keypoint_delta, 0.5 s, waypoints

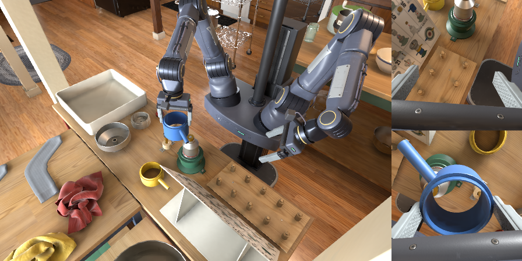R -78 630 655, 0 100 0, -99 0 15, 98. L 243 623 520, -62 74 26, 39 0 92, 110. Base. Camera 1670, 0 72 69, 100 0 0

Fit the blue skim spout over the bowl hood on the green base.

R555514493496499538506500463 L500500500 B500500500
